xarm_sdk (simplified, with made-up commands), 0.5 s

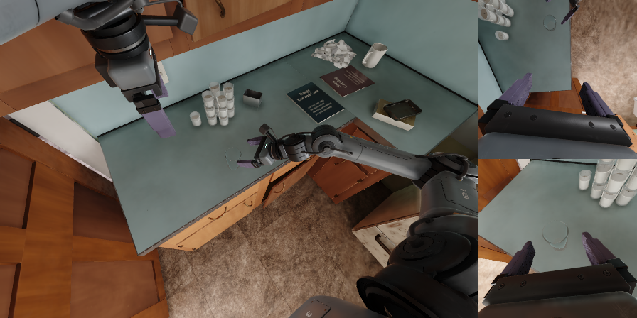R 496 -255 139, 64 44 -63, 56 -83 0, 94. L 504 -51 473, 2 -4 -100, -96 27 -3, 94. Base. Camera 215 -36 729, 40 -27 -87, -55 -84 0
right.set_servo_cartesian([496.2, -255.2, 139.1, -179.7, -51.2, 33.9])
right.set_gripper_position(850)
left.set_servo_cartesian([504.3, -50.6, 473.2, -178.2, -1.8, -105.8])
left.set_gripper_position(850)
base.move(0.0, 0.0, 0.0)

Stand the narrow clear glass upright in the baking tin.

right.set_servo_cartesian([498.2, -251.3, 133.5, -180.4, -51.4, 34.9])
left.set_servo_cartesian([504.4, -50.6, 473.2, -178.2, -1.8, -105.8])
